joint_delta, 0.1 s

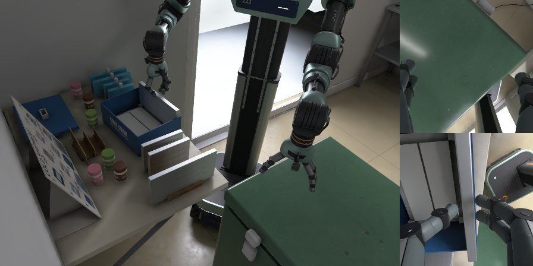R joints -17 36 119 35 -97 -135, 330 -350 1011, -1 1 -100, -88 48 2, 22, tips 0 -20 145, 12 20 146, -12 19 146. L joints 51 0 46 0 -97 90, 657 237 1086, 0 0 -100, 0 -100 0, 126, tips 0 75 145, 12 -74 147, -12 -74 147. Torso joints 942. Base. Camera 1366 175 1806, -72 -22 -66, -35 93 7

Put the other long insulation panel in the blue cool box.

R540476499494463568503t500498500i500501500m500501500 L501500498500501500500 B500500500
